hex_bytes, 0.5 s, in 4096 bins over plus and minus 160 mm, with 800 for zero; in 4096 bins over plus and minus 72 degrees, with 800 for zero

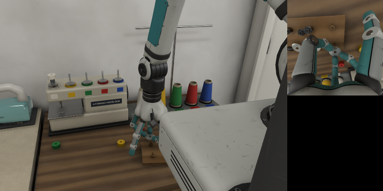R 33 476 652, 0 100 0, -60 0 80, 27, tips 0 -22 132, 97 -31 141, 12 17 133, -12 17 132, -99 -32 140. Base. Camera 524, 1 44 90, 100 -2 0

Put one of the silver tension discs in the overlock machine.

AE5B944908007FA8A3EC98008008007BE81581D80080080080080080084181781D800800800
